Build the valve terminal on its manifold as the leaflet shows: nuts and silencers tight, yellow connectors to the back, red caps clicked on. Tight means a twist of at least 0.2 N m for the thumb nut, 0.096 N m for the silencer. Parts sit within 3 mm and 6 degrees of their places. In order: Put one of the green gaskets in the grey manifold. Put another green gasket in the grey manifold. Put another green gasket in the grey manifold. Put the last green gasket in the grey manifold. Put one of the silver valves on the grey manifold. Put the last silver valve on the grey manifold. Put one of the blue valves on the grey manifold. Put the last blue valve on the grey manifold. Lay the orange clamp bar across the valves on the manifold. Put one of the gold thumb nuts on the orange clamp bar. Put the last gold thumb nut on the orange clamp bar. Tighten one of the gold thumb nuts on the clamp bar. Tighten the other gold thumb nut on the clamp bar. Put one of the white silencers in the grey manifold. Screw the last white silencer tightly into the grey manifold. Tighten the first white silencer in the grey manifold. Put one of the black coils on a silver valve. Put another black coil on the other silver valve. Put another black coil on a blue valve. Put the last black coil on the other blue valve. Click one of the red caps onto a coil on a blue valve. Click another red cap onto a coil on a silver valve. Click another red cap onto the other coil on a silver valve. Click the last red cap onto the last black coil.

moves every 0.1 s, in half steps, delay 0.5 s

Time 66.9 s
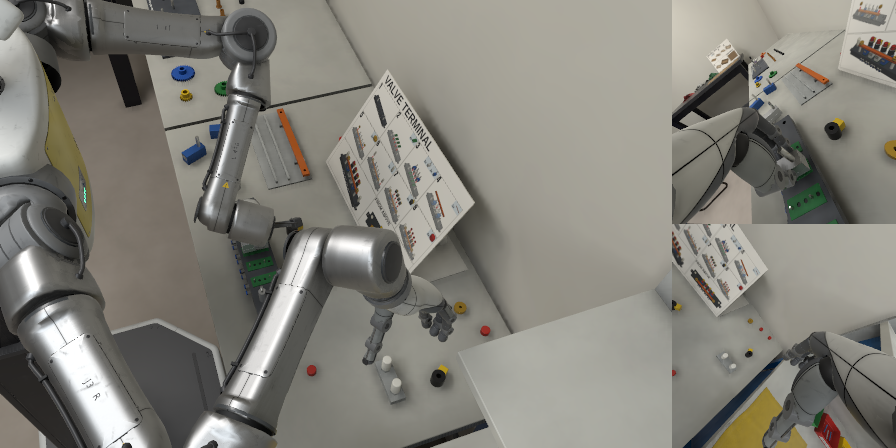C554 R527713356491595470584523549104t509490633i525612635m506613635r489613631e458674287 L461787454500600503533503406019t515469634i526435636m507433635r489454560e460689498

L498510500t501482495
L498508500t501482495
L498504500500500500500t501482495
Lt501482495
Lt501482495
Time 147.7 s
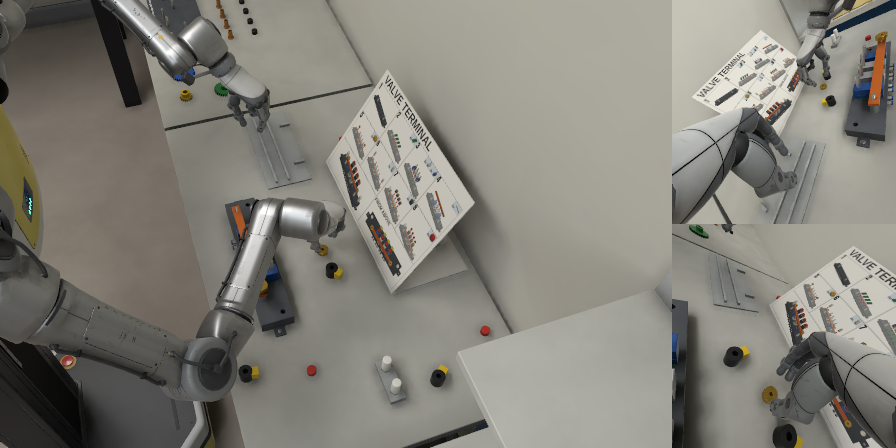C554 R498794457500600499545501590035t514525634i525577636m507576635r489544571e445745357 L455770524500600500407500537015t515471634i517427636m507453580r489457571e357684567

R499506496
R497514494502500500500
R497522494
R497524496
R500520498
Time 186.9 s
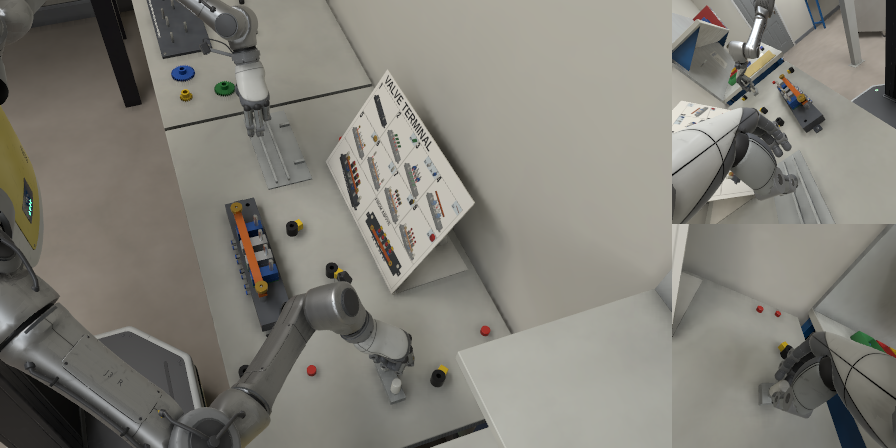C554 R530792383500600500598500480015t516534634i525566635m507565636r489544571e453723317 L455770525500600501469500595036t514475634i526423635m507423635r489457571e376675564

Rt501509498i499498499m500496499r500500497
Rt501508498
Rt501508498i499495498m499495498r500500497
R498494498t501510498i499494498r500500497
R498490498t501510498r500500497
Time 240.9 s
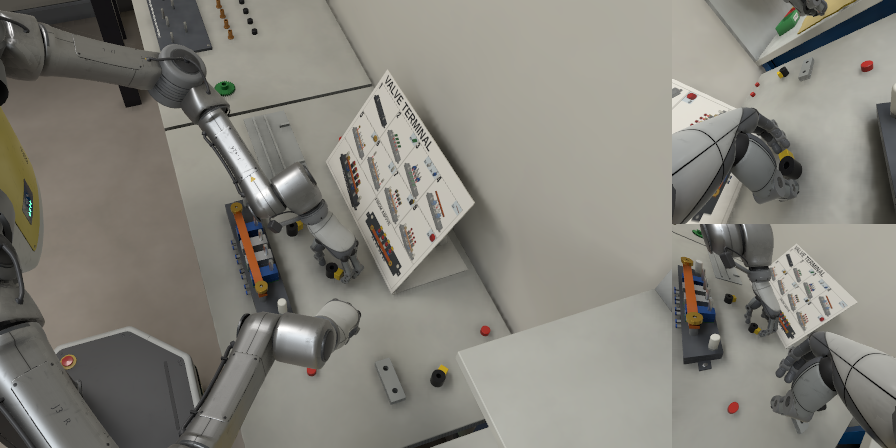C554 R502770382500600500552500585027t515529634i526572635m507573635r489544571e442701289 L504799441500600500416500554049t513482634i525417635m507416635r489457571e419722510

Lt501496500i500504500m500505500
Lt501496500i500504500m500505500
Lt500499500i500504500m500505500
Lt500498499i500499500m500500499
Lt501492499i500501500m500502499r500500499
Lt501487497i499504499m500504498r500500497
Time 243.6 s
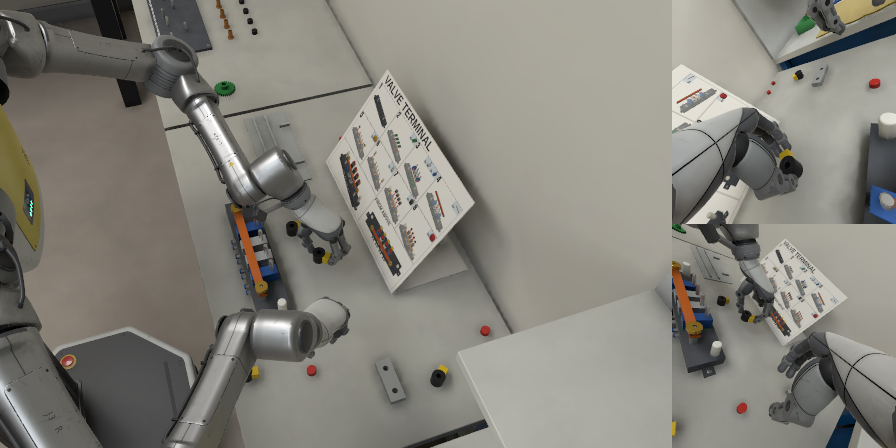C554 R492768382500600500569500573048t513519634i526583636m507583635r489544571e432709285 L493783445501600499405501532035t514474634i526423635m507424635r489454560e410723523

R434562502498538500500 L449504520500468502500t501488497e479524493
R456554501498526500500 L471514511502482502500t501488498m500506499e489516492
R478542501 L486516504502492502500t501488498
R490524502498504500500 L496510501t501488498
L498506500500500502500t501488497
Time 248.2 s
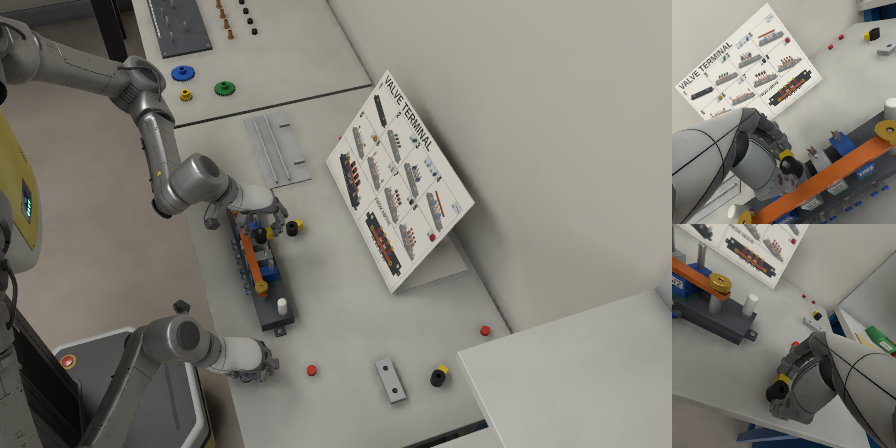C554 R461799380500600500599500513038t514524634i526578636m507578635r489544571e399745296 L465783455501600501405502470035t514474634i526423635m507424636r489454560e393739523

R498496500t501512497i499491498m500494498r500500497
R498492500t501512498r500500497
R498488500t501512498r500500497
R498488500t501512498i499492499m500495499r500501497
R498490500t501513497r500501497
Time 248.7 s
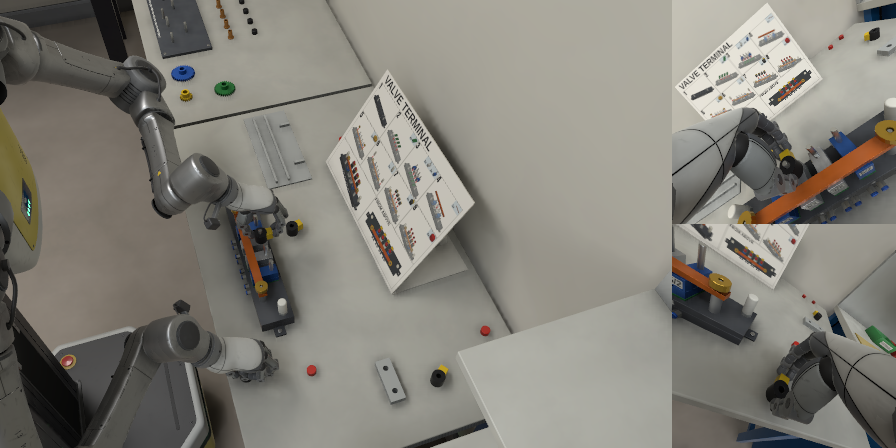C554 R461799380500600500599500513035t514526634i526577635m507577635r489544569e399745296 L465783455501600501405502470035t514474634i526423635m507424636r489454560e393739523

Rt501513497r500501497
R498496502t500513497
Rt500513497r500501498
Rt500513497
R498490502t500513497r500501499 Lt501494499i500503499m500503499
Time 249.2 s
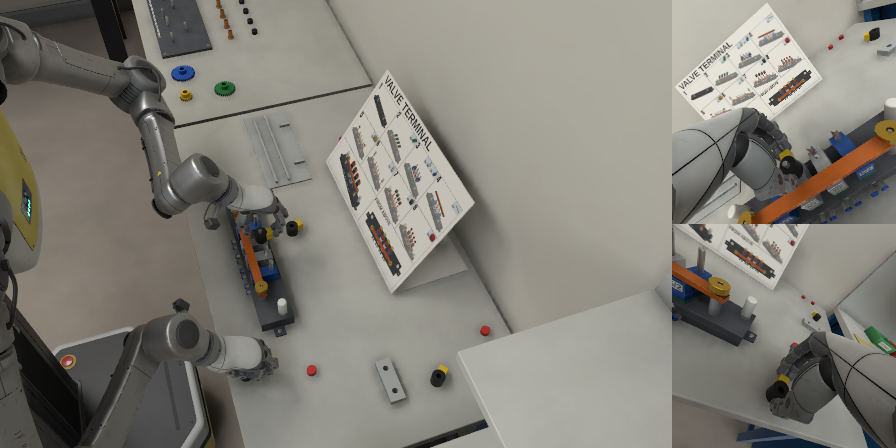C554 R461797380500600500599500513035t514525634i526576635m507577635r489544564e399744296 L465783455501600501405502470035t514474634i526423635m507424636r489454560e393739523

R499474506t500512497 Lt500501500i500501500m500501500
R499472506500498500500t500512497 L498496500i500499500m500499500
R499484504t500512497
Rt500513497 Lt500500499i500498500m500499500
Rt500513497 Lt500501500m500499500
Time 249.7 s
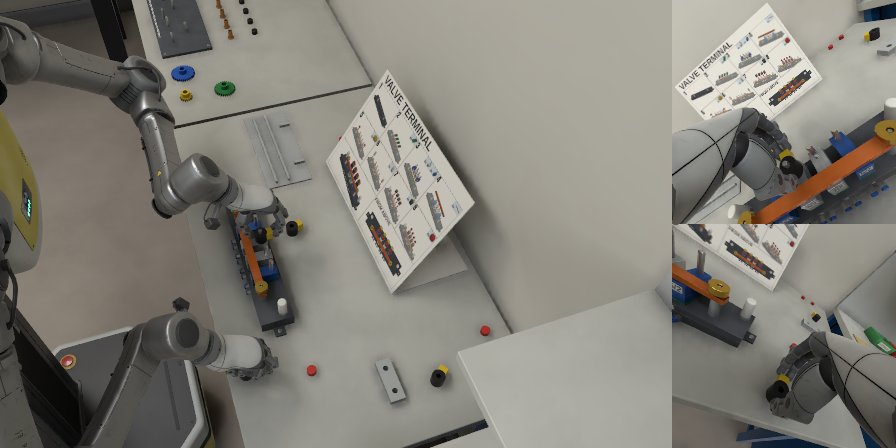C554 R461797380500600500599500513035t514526634i526577636m507577635r489546560e400744296 L465783455501600501405502470035t514474634i526423635m507424636r489454560e393739523

R499482516t500513497 L498494500t499505500i500495500m500495500r500500501
R503452544502496500500t500513497 L498486502t499505500m500494500r500502505e507490505
R507436572502494500500t500512497 L496474511500502500500m500496500r500501506e507482517
R510436590502492500500t500512497 L494462527500508500500r500501506
R509444598500492502500t500512497e574530586 L492456552498514500500r500501506
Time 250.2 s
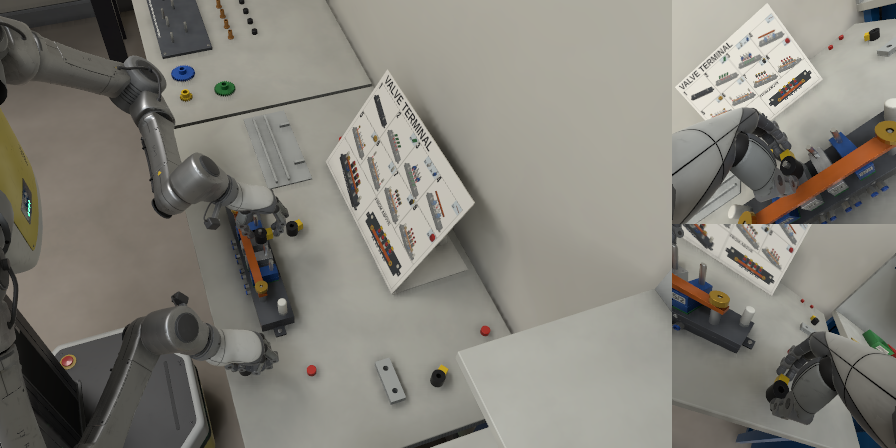C554 R461793381500600500599500514035t514525634i526577636m507577635r489546560e401744296 L465783455501600501405502470039t514476634i526421635m507422636r489454560e393739523

R510448602502490502500t500513498e575524593 L488454579498522500500
R510456606502490500500t500513498e570522598 L483458600500528502500r500501503
R510460606502490500500t500513498e562516602 L482462608500530502500
R511464608502490500500t499513497e557510602 L482468608498530500500
R513472607502490502500t499513497e552504601 L485474610498530500500
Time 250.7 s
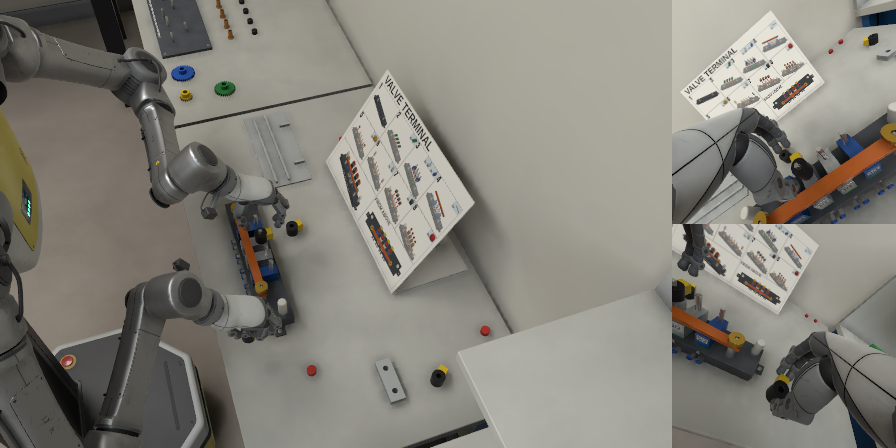C554 R463780399500600502598500519035t514525634i526577636m507577635r489546560e414750311 L464776460502600501403502475049t513482634i526417635m507416636r489456568e392734529

R512482603504490499500t499513497e545500596 L483480610500532500500
R511490595504490499500t499512497e535498584 L485482610500532500500
R508502576t499512497e522498565 L483488610500532502500
R506514550502496500500t499512497 L485492610498532502500
R502520524t499512497 L486500603498528500500
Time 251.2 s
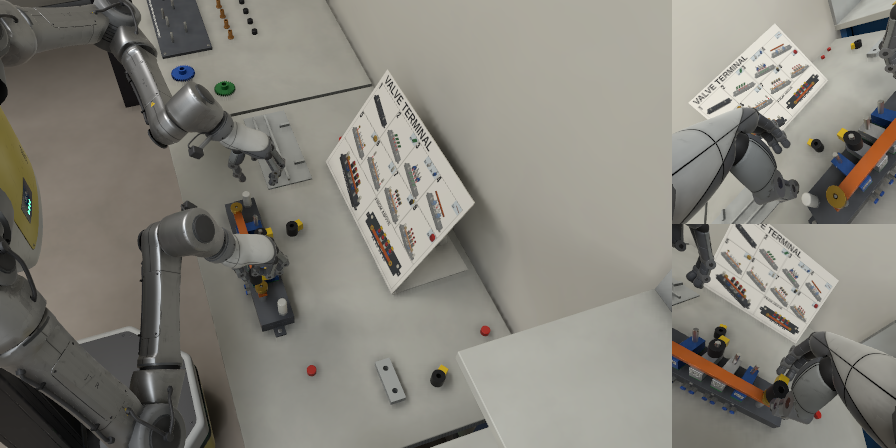C554 R466770427499600503596500528035t514525634i526577636m507577635r489546560e429754338 L460767487501600500400501501049t513482634i526417635m507416636r489457571e375713554

R499516506502498500500t499512497 L488510589500524500500
R498510498t499512497 L490518564500518500500
R499504496502500500500t499512498 L495520535500510500500
R501502496t499512498 L498516512
Rt499512498m500496499
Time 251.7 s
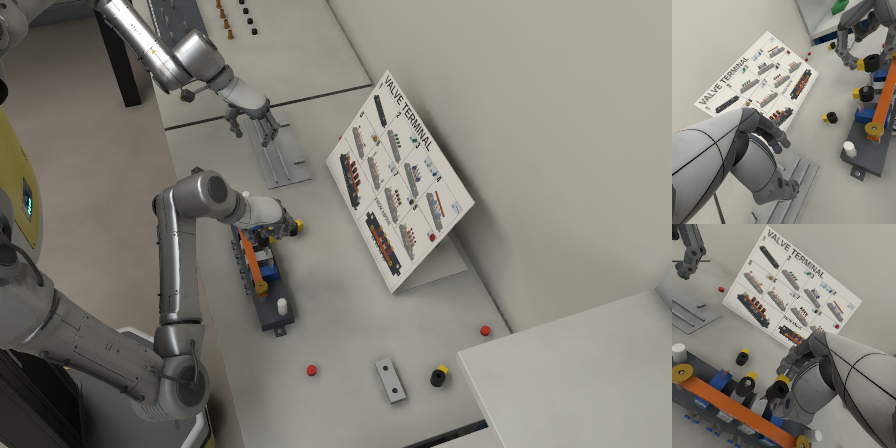C554 R468772445499600504594500533035t514525634i526577636m507577635r489546560e434754352 L456765515500600500404500529049t513482634i526417635m507416636r489457571e359689566

Rt499513497
Rt499513497
Rt499513497 L498498498
R498498498t499512497
Rt499512497
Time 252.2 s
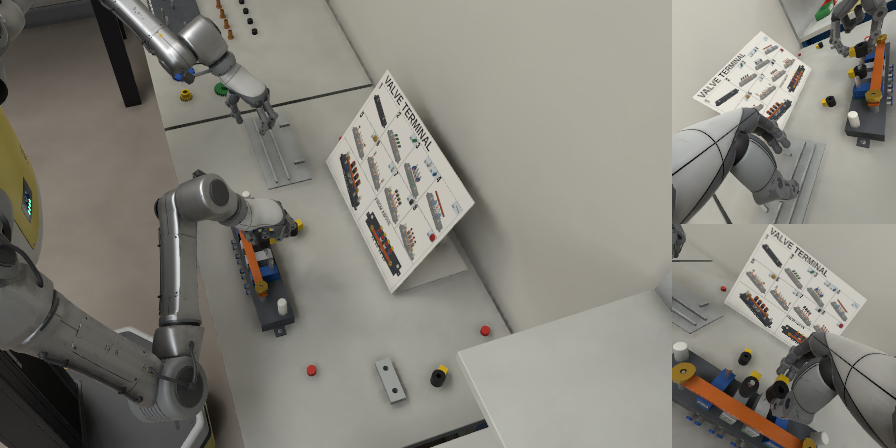C554 R468774445499600504594500533035t514525634i526576636m507576635r489546560e433754352 L455770525500600500407500537049t513482634i526417635m507416636r489457571e357684567

R499498496t499512497 L499498494
R499498494t499512497
Rt499512497
Rt498512498
Rt498512498
Rt498512498
R498500498500500498500t498513497
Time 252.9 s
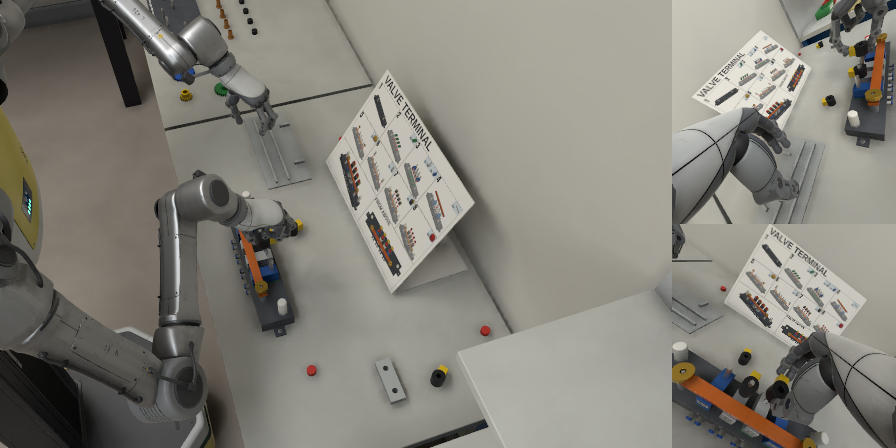C554 R468774445499600505594499533035t514525634i526576636m507577635r489546560e433754351 L455770525500600500407500537049t513482634i526417635m507416636r489457571e357685567

R498502498499500496500t498512497
R500504498t498512497
R500504498t498512497
R499508496t498512497
R497512496t498512498
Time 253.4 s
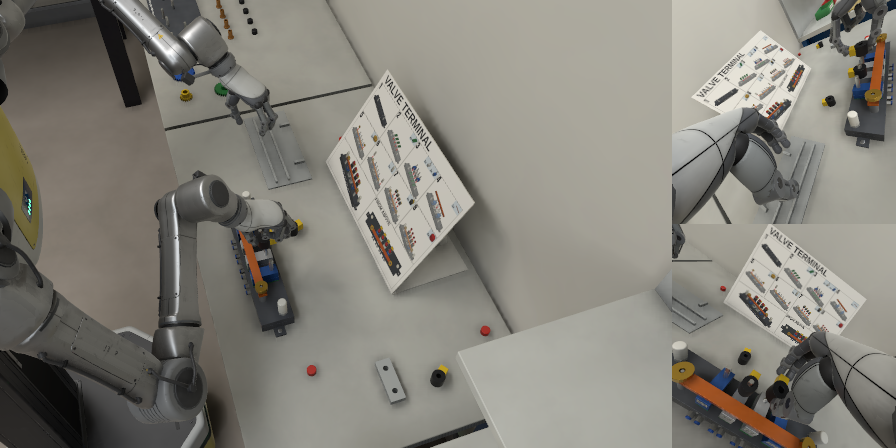C554 R468774445499600505594499533035t514525634i526576636m507577635r489546560e433754351 L455770524500600500407500537049t513482634i526417635m507416636r489457571e357685567

R497520496t498512498
R498524498t498512498
R498526498t498512497
R498524498t498512497
R500518498t498512497
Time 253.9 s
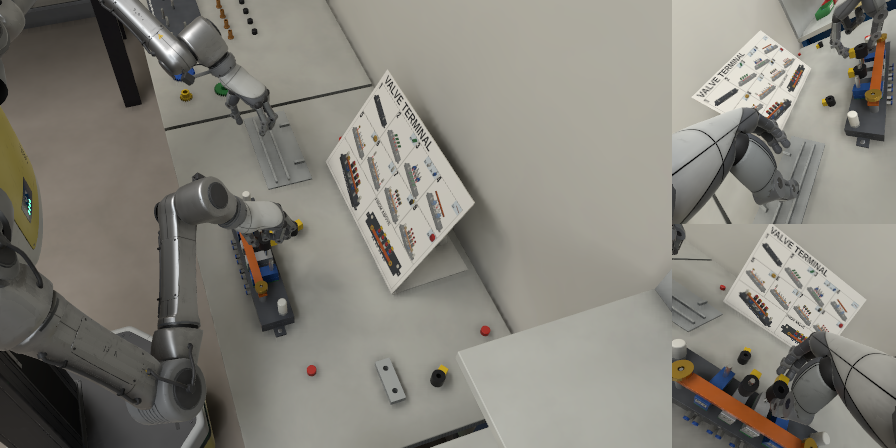C554 R468776445501600504594498533035t514525634i526576636m507577635r489546560e432755351 L455770524500600500407500537049t513482634i526417635m507416636r489457571e357685567

R499510496t498512498
Rt498512498
Rt498512498
Rt498512497
Rt498512497
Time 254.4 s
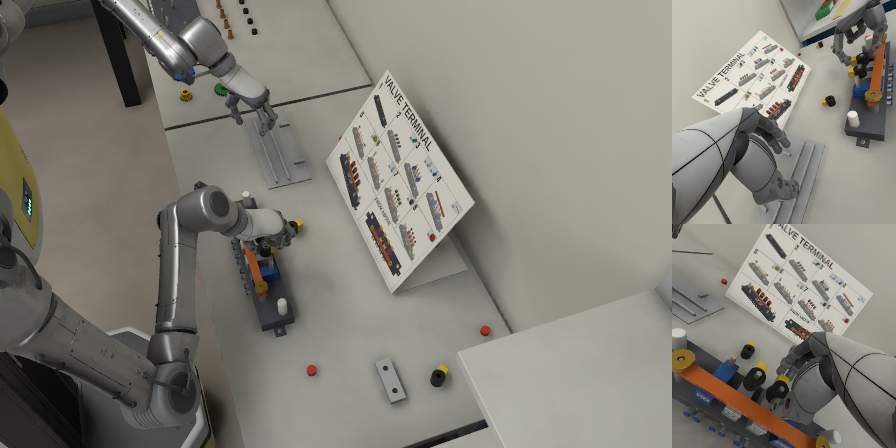C554 R468782445501600504594498533035t514525634i526576636m507577635r489546560e430756350 L455770524500600500407500537049t513482634i526417635m507416636r489457571e357685567

Rt498509498i500494499m500497499 L499496496
Rt499503500i500498500m500499500 L501486496500498500500
Rt500499500i500501500m500501500 L503476491500494500500
R498496498 L514480475500478500500
Ri500501500m500501500 L530494459500458500500
R500498498t500499500i500501500m500501500 L544514443500438500500
R500498498t500497500i500503500m500503500 L554530431502426500500e571624450
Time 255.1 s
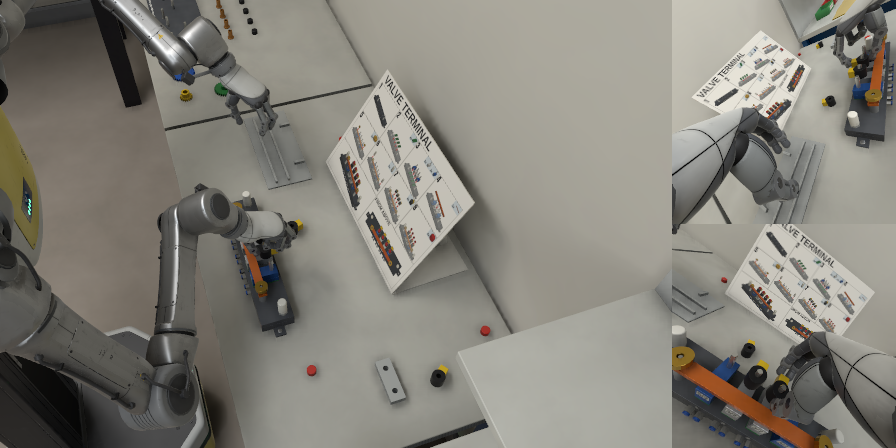C554 R468783445501600504594498533035t514525634i526576636m507577635r489546560e430756349 L455769524500600500407500537049t513482634i526417635m507416636r489457571e357685567

R500492498t499494500i499505500m500506500r500499503 L559542424502420500500e590630429
R501482496m500504500r500499506 L561550424502420498500e599628408
R507468483500496500500t500497500i500502500r500499506e520484487 L557560424502422498500e598620391
R515456465500490500500r500499506 L554564429504426499500
R529452439498480500500r500499505 L543564439504438499500
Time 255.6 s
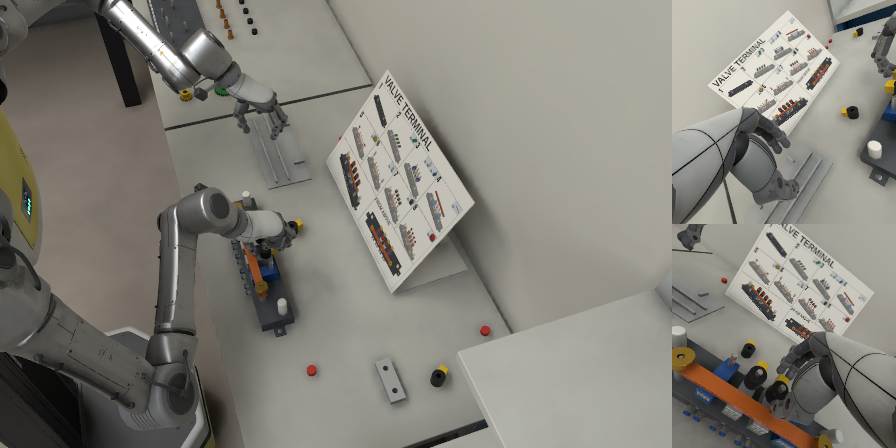C554 R468783445501600504594498533041t514522634i526579636m507579635r489546560e430756349 L464770514499600499400499496049t513482634i526417635m507416636r489457571e365702561

R540456417498474500500r500499504 L531558451504454499500
R546460406498472500500e531442390 L516546471504474499500
R547466401498470500500e526432383 L506530487502488500500
R550472403498470500500e518426384 L500516498
R549478401498470500500e511420387
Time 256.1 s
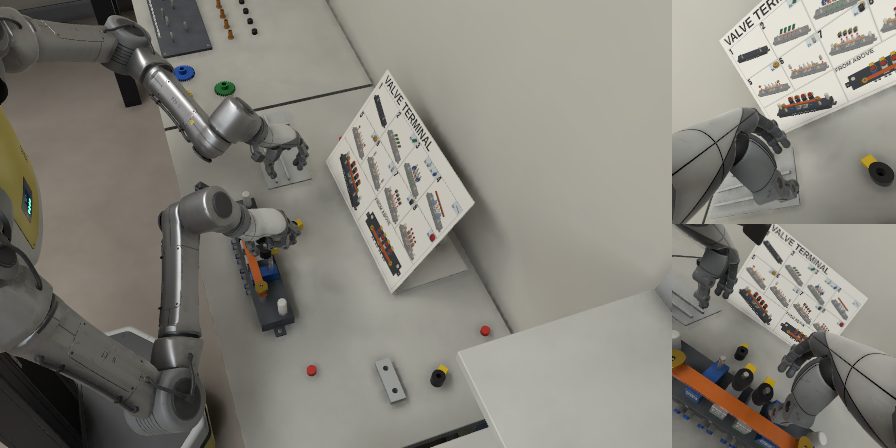C554 R472775438500600504592498540049t513518634i526583636m507583635r489544569e434752343 L478785497500600499424499435049t513482634i526417635m507416636r489457571e388730536

R551480401500470500500
R551484399500470500500
R551490399498470500500
R549498401498470500500 L498498500
R545506412500474500500
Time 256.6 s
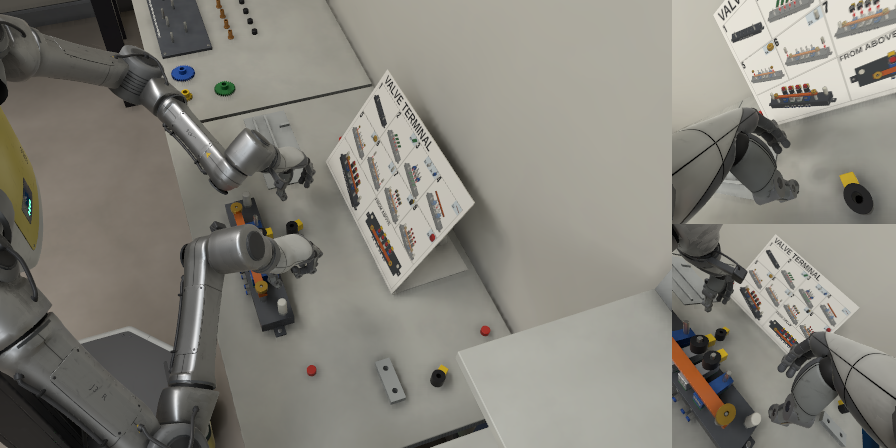C554 R485767413500600502578499563049t513518634i526583636m507583635r489544571e440734313 L481793493500600500432500426049t513482634i526417635m507416636r489457571e392736528

R538514429500478500500
R523520456500486500500
R509520478
R499514494498498500500
hold
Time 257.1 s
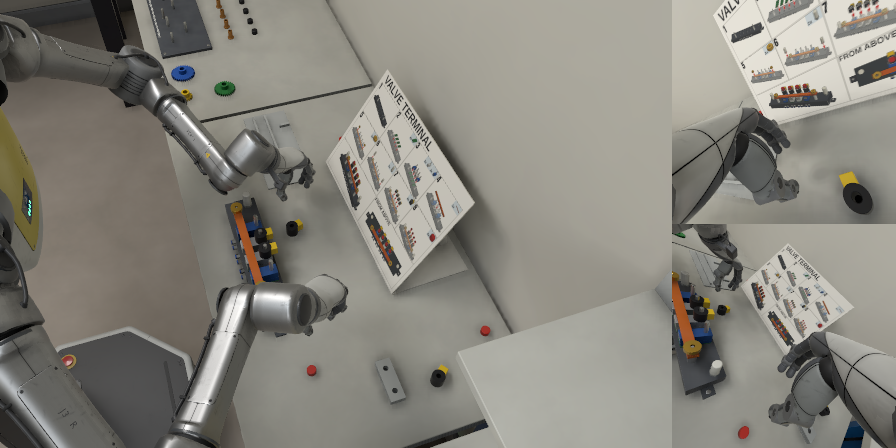C554 R498765391500600500560500580049t513518634i526583636m507583635r489544571e440715295 L481793493500600500432500426049t513482634i526417635m507416636r489457571e392736528

hold
hold
R498498500
hold
L498498502
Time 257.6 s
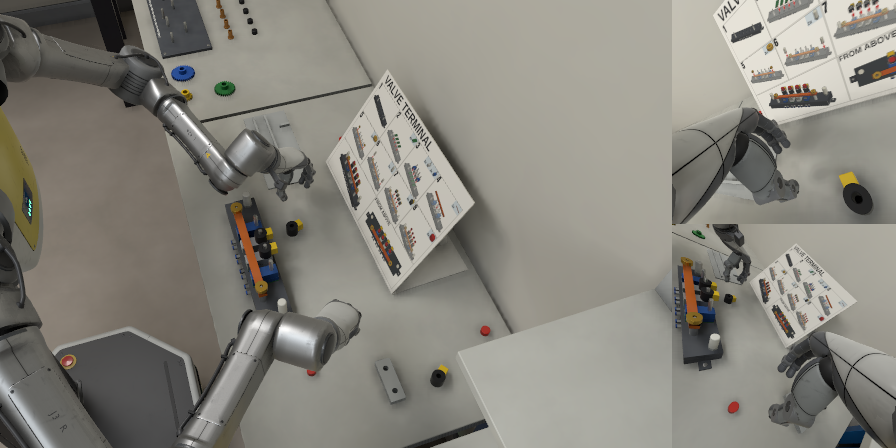C554 R502770382500600500552500585049t513518634i526583636m507583635r489544571e439708290 L481793493500600500432500426049t513482634i526417635m507416636r489457571e392736528

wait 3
L496488501
L497480496500502500500
L498476476500508500500e512490500
L497480454500514500500e519494491
L497488432500520500500e521500480
L498498419500524500500e522506472
L496508424500522498500e520508471
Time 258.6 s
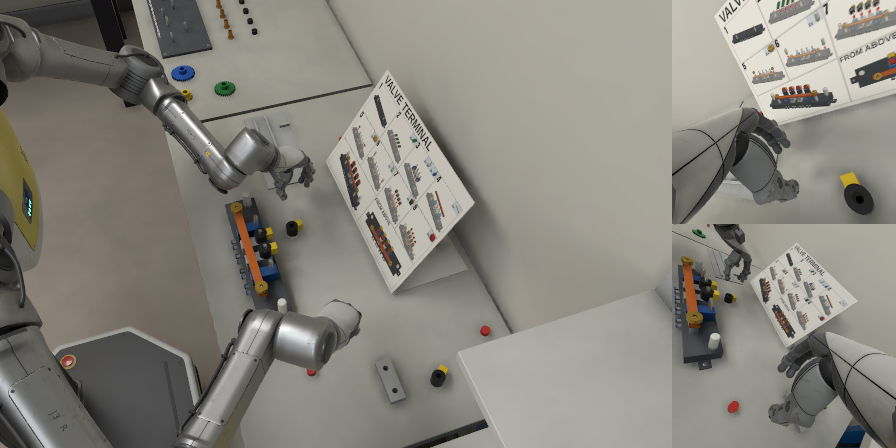C554 R502770382500600500552500585049t513518634i526583636m507583635r489544571e439708290 L481791493500600500432500427049t513482634i526417635m507416636r489457571e392735528

L497514440500516498500
L499518466498510500500
L498516486
L498510498
hold
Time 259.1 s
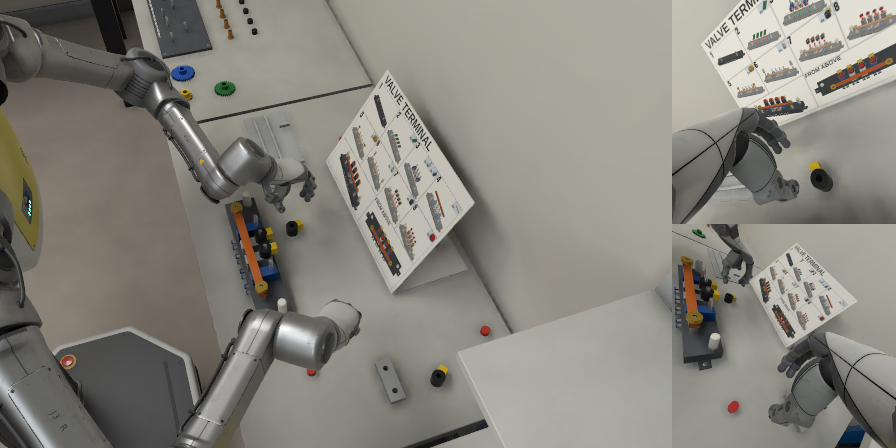C554 R502770382500600500552500585049t513518634i526583636m507583635r489544571e439708290 L481789478500600501422500438049t513482634i526417635m507416636r489457571e396735525

hold
hold
L496506499
L493516497
L496522499
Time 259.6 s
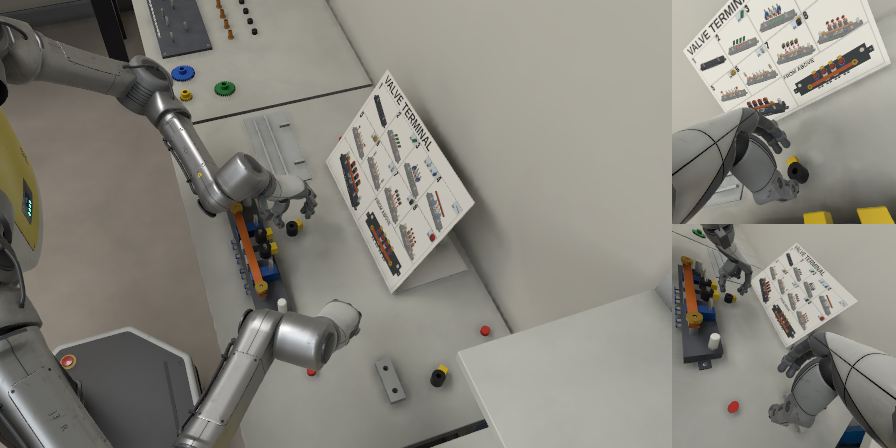C554 R502770382500600500552500585049t513518634i526583636m507583635r489544571e439708290 L481793472500600500418500443049t513482634i526417635m507416636r489457571e397737521

L496524501
L496520501
L496514501
L498506502
hold
hold
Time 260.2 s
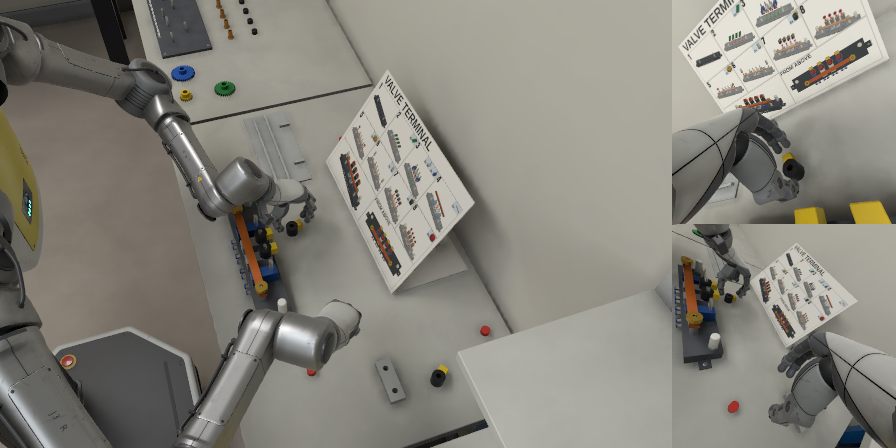C554 R502770382500600500552500585049t513518634i526583636m507583635r489544571e439708290 L481797471500600500418500443049t513482634i526417635m507416636r489457571e397739519

hold
Lt500497500i500504500m500505499
Lt501496501i500505500m500506500
Li500505500m500506500
Lt501496500i500505500m500505500
Lt501495500i500505500m500506500
Lt500499500i500505500m500502500
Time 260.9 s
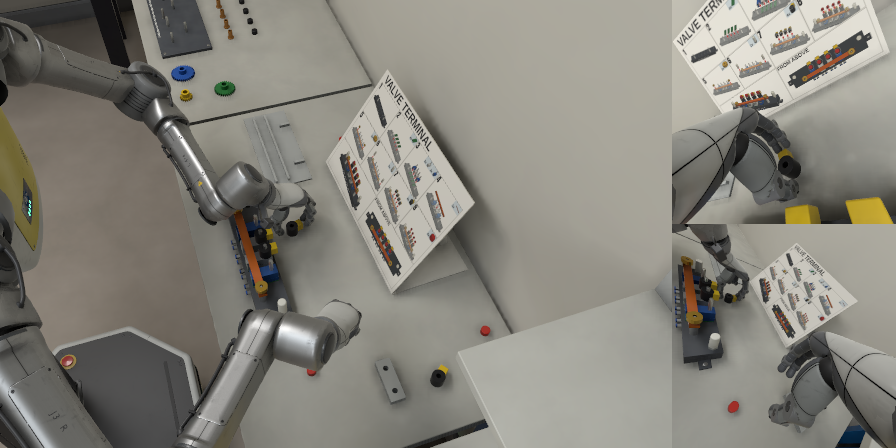C554 R502770382500600500552500585049t513518634i526583636m507583635r489544571e439708290 L481799471500600500418500443049t513482634i526417635m507417636r489457571e396740519

Lt500497499i499501499m500502499
Lt501491498i499503499m500503498r500500498
Lt501486497i499504499m499505498r500500497
Lt501486497i499506499m499506498r500500497
L498496500t501487498i499507499m500507498r500500497
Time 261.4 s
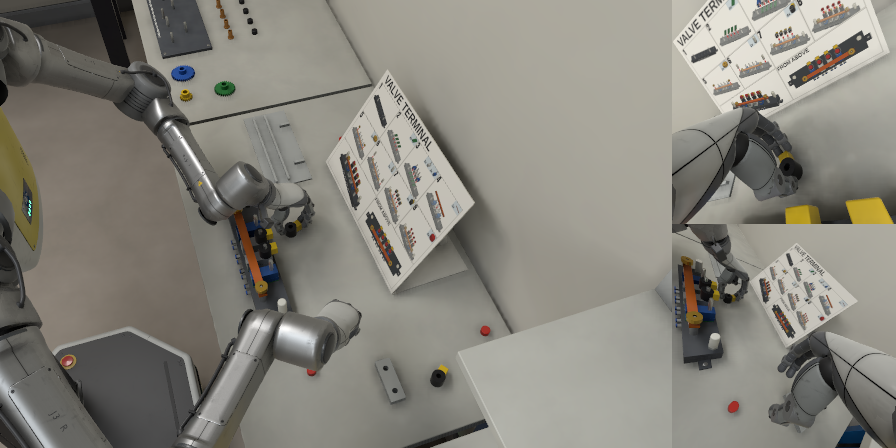C554 R502770382500600500552500585049t513518634i526583636m507583635r489544571e439708290 L481799471500600500418500443037t514478635i526425636m507425636r489457571e396740519

L498492500t501488498r500500497
L498488500t500488498r500500497
L498486502t500487497r500499497
L498490502t500487497r500499497
Lt500487497r500499497
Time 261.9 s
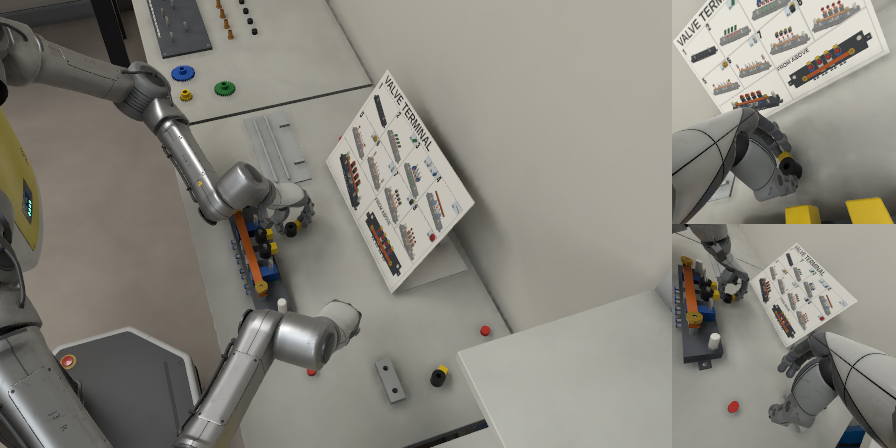C554 R502770382500600500552500585049t513518634i526583636m507583635r489544571e439708290 L481799471500600500418500443035t514475634i526424635m506425635r489457568e396740519

L496496501t500487497r500499498
Lt500487497r500499498
Lt500487497r500499499
R498490502 L498490500t500487497r500498499e507492503
R500478502 L498476500t500487497e509488507
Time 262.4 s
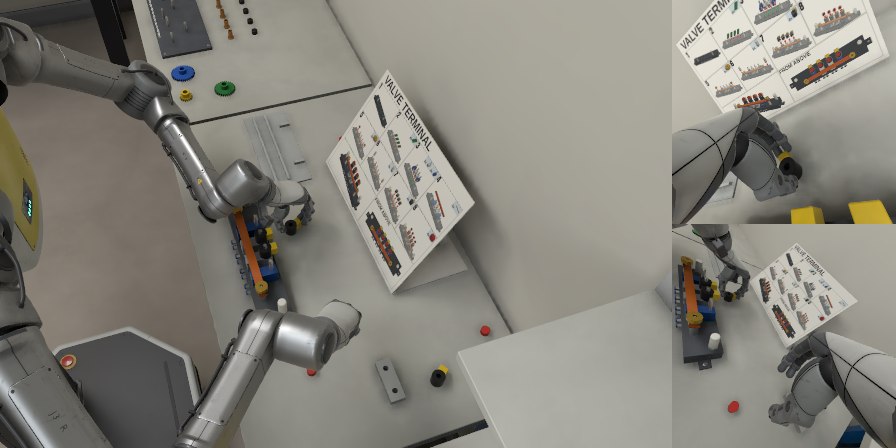C554 R502770382500600500552500585049t513518634i526583636m507583635r489544571e439708290 L481797471500600500418500443035t514476634i526425636m507425635r489456562e396739519

R516474500500502498500 L494452501500502498500t500487497e510484513
R540480498 L486426498500506498500t500487497e509478521
R566494496497502496500 L475408494500514500500t500487497e505472532
R588510494497504494500 L460406488498522500500t500487497e498468539
R598524495497504494500 L441420483498532498500t500487497e483470547
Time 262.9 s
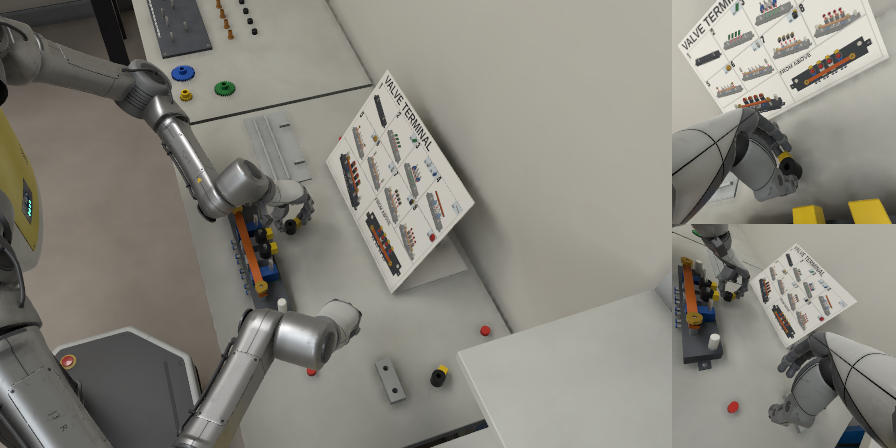C554 R503768382500600500552500585049t513518634i526583636m507583635r489544571e439707289 L481795471500600500418500443035t514476634i526425636m507425635r489453560e397738520

R600532494497504494500 L428444479496538499500t500487498e472476551
R598538495495504493500 L430474481496538501500t499487498
R596542493495504493500 L447500486496528501500t499487497
R594548493497504492500 L469512493498516500500t499487497
R592554494497504492500 L487514496t499487497
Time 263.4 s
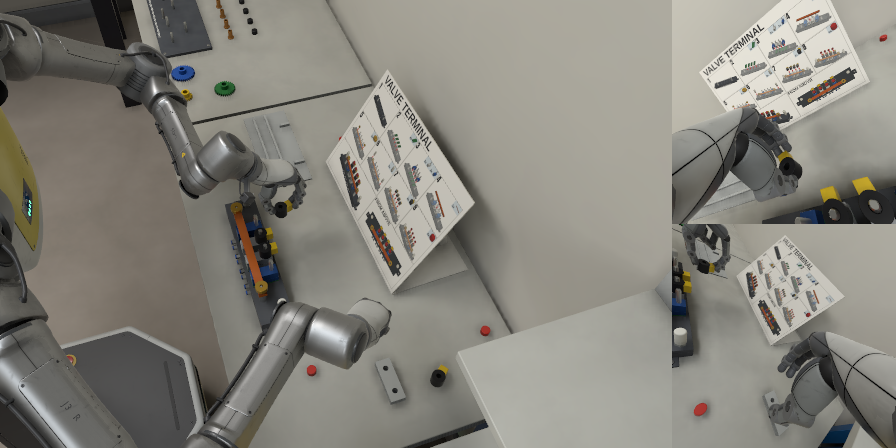C554 R521769381502600499554500584049t513518634i526583636m507583635r489544571e447707297 L473774468502600499410501456035t514476634i526425636m507425635r489453560e396731529

R580556496497504492500 L496510499t499487497
R564556496 L498506500t499487497
R540548498497502494500 L496502503t499487497
R518534499 Lt499487497
R502520500 L496498501t499487497
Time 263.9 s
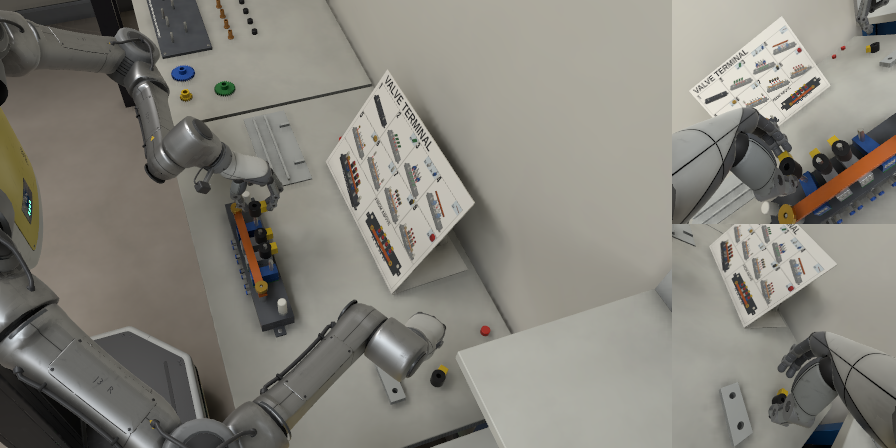C554 R544780380505600496557500582049t513518634i526583636m507583635r489544571e456711310 L462772465502600497403501475035t514476634i526425636m507425635r489453560e389730535

Lt499487497
Lt499487497
R498498500 Lt499488497
Lt499488497
Lt499487498
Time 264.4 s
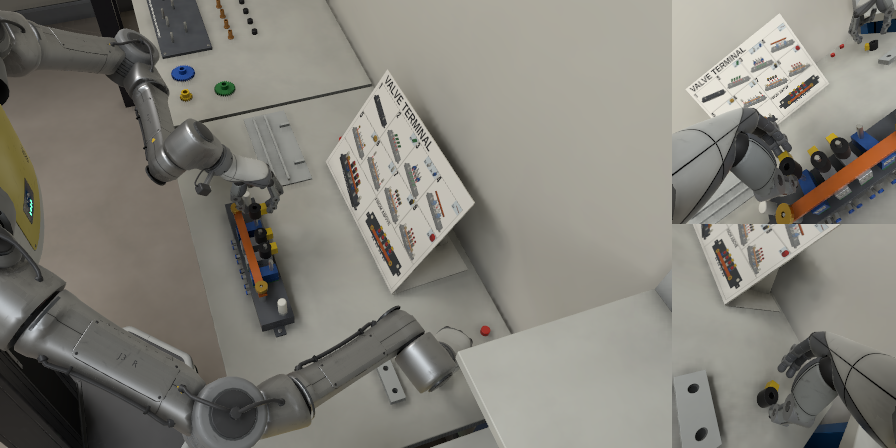C554 R557792379508600495558500581049t513518634i526583636m507583635r489544571e462716327 L462774465502600496403501475035t514476634i526425636m507425635r489453560e388731535

Lt499487498
Lt499487498
R496496503 Lt499487497m499506498
Lt498487497i500506498
R496496503 Lt498487497
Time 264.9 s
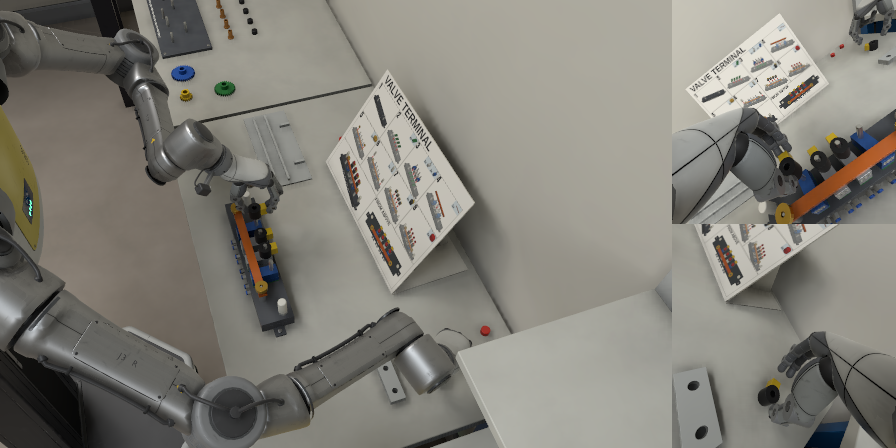C554 R557793379509599494558499581049t513518634i526583636m507583635r489544571e462717327 L462774465502600496403501475035t514476634i526425636m507425635r489453560e388731535

R496496503 Lt498488497
Lt498488497i499505499
L496498501500502500500t498488497
L498500500500502502500t498488497m501507498
L498500500500502502500t498489498
L498502500t498489498
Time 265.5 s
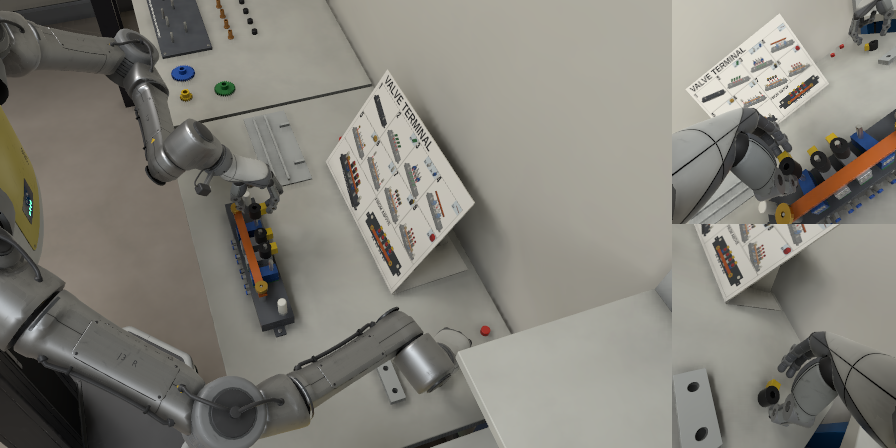C554 R557793379509599494558499581049t513518634i526583636m507583635r489544571e462717327 L462774465502600496403501475034t514475634i526426635m506425635r489453560e388731535

L496504501t497489498
L496508501t497492499i499502500m500505499
R496496501 L498512500t497492499
L498518500t497492499
L498524500t497492498
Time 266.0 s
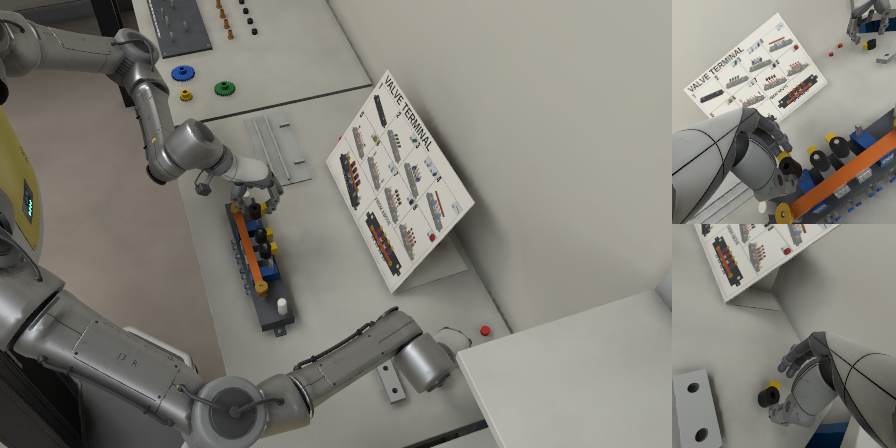C554 R557793379509599494558499581049t513518634i526583636m507583635r489544571e462717327 L462774465501600497403500476033t514475634i526427635m507425635r489453560e389731535

L498526500t497492498
L498524500t497492498e498502498
L498518502t497492498
L498510502t497492498
Lt497492498
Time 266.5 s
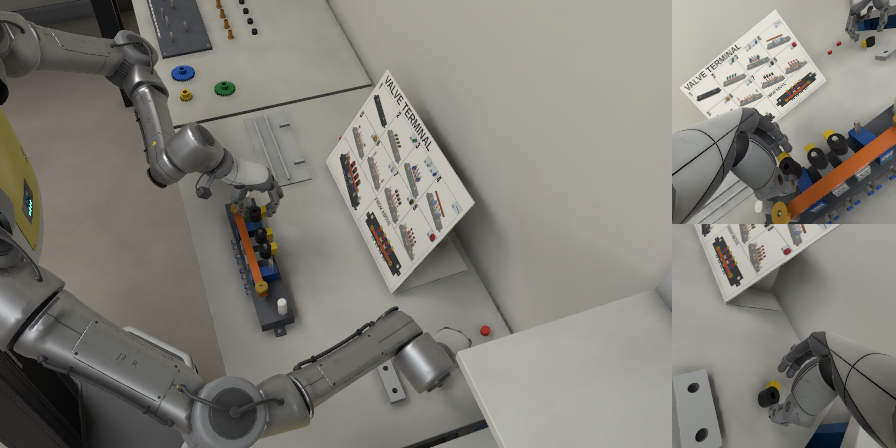C554 R557792379509599494558499581049t513518634i526583636m507583635r489544571e462717327 L462778465501600497403500477034t514475634i526426635m507425636r489453560e387732535

Lt497492498
Lt497492498
Lt496492498
R496498501 Lt496492498
R498506498498502500500 Lt496492498
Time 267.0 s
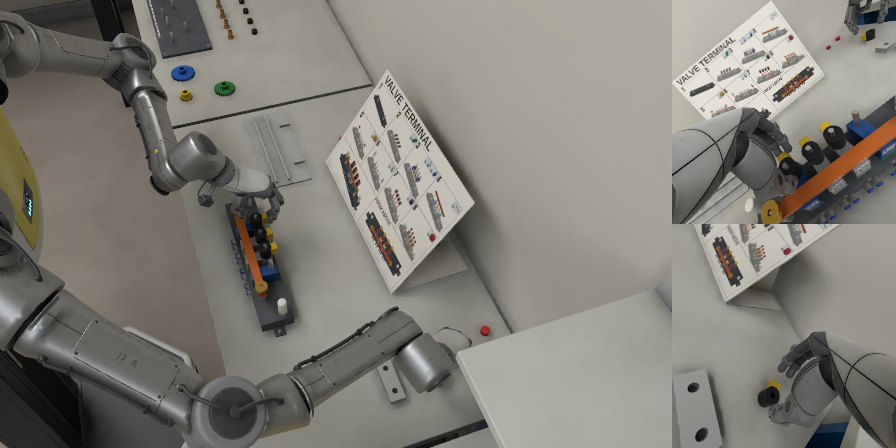C554 R557793379509599494558499581049t513518634i526583636m507583635r489544571e462717327 L462783465501600497403500477034t514475634i526426635m507425636r489453560e386733534

R498514498 Lt496492498
R498520500500502500500 Lt496492498
R496522501 Lt496492499
R496520499 Lt496492499
R496512501 Lt496492498
R498504500 Lt496492498
Lt496492498
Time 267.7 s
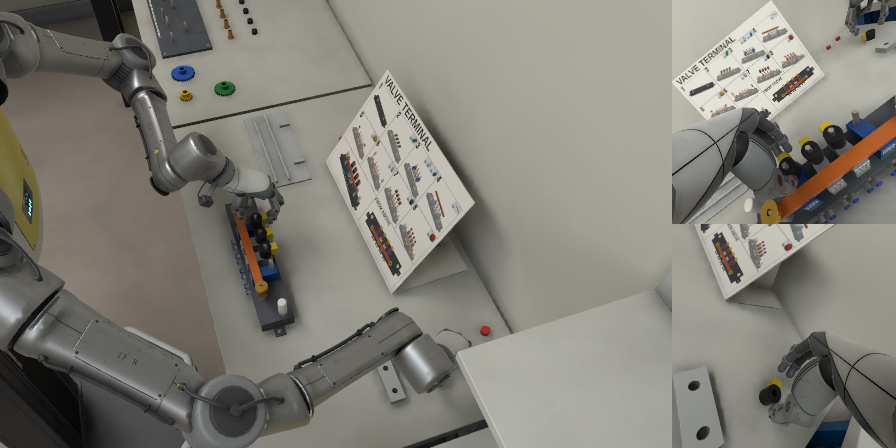C554 R557795379508599494559500581049t513518634i526583636m507583635r489544571e462718329 L462783465501600497403500477034t514476633i526426635m507425636r489453560e386733534

Lt496492498
Lt496492498
Rt500502500i500497500m500498500 Lt496492498
Rt501505500i500494500m500495500 Lt496492499
Rt501505500i500494500m500495500 Lt496492499
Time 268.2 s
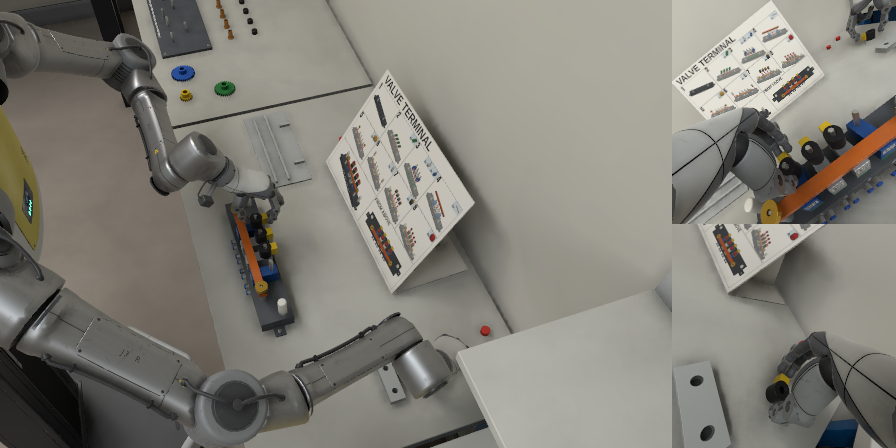C554 R557799379508599494559500581049t513518634i526583636m507583635r489544571e462719331 L462783465501600497403500477034t514476634i526426635m507425636r489453560e386733534

Rt501505500i500494500m500495500 Lt496492498
Rt501504500i500493500m500495500 Lt497491498m500506498
Rt500499500i500498500m500495500 Lt497491498
Rt500502499i500497499m500499499 Lt497491498
R496498501t501509499i499496499m500498499r500500499 Lt497491498
Rt501515497i499494498m499497498r500500497 Lt497491498
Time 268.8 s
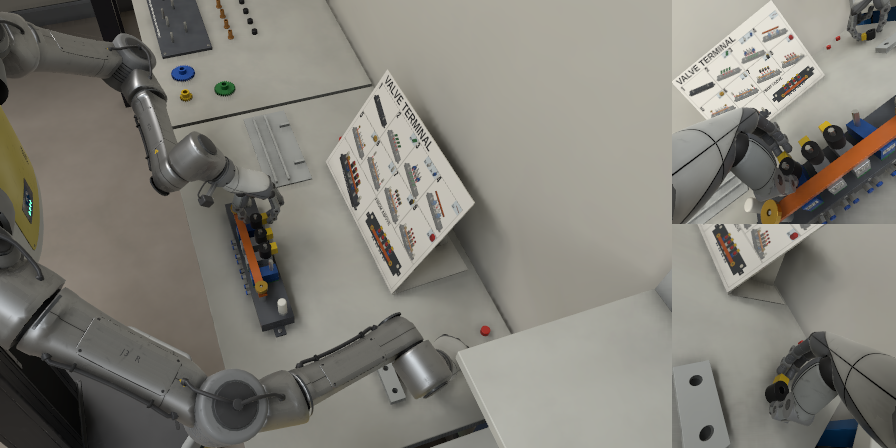C554 R557799379508599494559500581039t514523634i526577636m507578635r489544571e462719331 L462783465501600497403500477034t514476634i526426635m507425636r489453560e386733534

Rt501515497i499493498m499495498 Lt497491498
Rt501514497i499492498m500494498r500500497 Lt497491498
R496492503t501513498m500494499r500500497 Lt497491498
R496488503t501513498r500500497 Lt497491498
R496484501t501513497i499491498r500501497 Lt496491498i499503499
R496486501t501514497r500501497 Lt496491498
